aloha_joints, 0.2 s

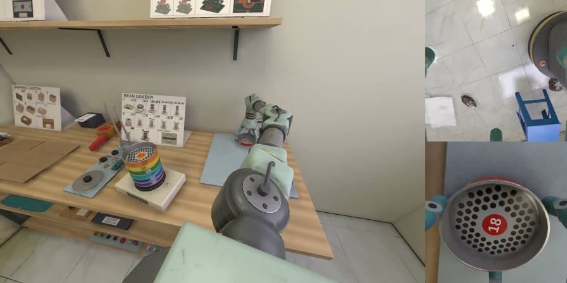R joints 106 103 -111 42 -120 101 3, 99 -837 35, 0 0 -100, 9 100 -1, 114, tips 0 -66 148, 56 31 147, -56 31 147. L joints 20 120 -25 115 -92 93 -90, 281 516 215, 0 1 -100, 30 -95 -1, 142, tips 0 82 147, 71 -41 147, -71 -41 147. Torso joints 303. Base. Head -70 37. Camera 52 -83 552, 28 -75 -60, -94 -34 0
[0.355, 2.099, -0.429, 2.005, -1.614, 1.616, -1.567, 1.00, 0.000, 0.082, 0.147, 0.071, -0.041, 0.147, -0.071, -0.041, 0.147, 1.849, 1.797, -1.933, 0.726, -2.092, 1.758, 0.053, 0.80, 0.000, -0.066, 0.148, 0.056, 0.031, 0.147, -0.056, 0.031, 0.147, 0.303, 0.000, 0.000, 0.000, -1.220, 0.639]

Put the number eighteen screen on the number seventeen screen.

[0.356, 2.099, -0.430, 2.005, -1.614, 1.616, -1.568, 1.00, 0.000, 0.082, 0.147, 0.071, -0.041, 0.147, -0.071, -0.041, 0.147, 1.774, 1.805, -1.804, 0.752, -2.155, 1.824, 0.036, 0.70, 0.000, -0.055, 0.149, 0.036, 0.021, 0.147, -0.037, 0.022, 0.147, 0.303, 0.000, 0.000, 0.000, -1.218, 0.639]
